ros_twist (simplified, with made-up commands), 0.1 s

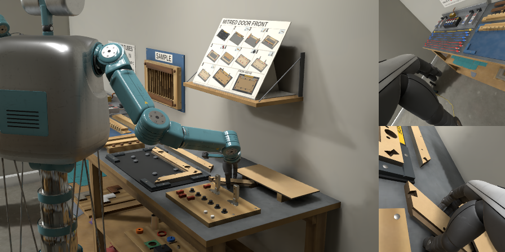R 157 -634 2, 10 0 -99, 99 -1 10, 54, tips 15 11 124, 21 81 125, 4 81 125. L 381 381 362, 0 0 -100, -94 -34 0, 96, tips 15 12 123, 21 -106 124, 4 -106 125. Base. Camera -1521 -893 656, 94 23 -25, 24 -97 0

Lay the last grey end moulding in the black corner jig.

right_twist: {linear: {x: 0.000, y: 0.000, z: 0.000}, angular: {x: 0.00, y: 0.00, z: 0.00}}
right_gripper: {position: 0.046}
right_thumb: {thumb_x: 0.000, thumb_y: 0.018, thumb_z: 0.000}
right_index: {index_x: 0.000, index_y: -0.019, index_z: 0.000}
right_middle: {middle_x: 0.000, middle_y: -0.018, middle_z: 0.000}
left_twist: {linear: {x: 0.000, y: 0.000, z: 0.000}, angular: {x: 0.00, y: 0.00, z: 0.00}}
left_gripper: {position: 0.096}
left_thumb: {thumb_x: 0.000, thumb_y: 0.000, thumb_z: 0.000}
left_index: {index_x: 0.000, index_y: 0.000, index_z: 0.000}
left_middle: {middle_x: 0.000, middle_y: 0.000, middle_z: 0.000}
cmd_vel: {linear: {x: 0.000, y: 0.000}, angular: {z: 0.00}}
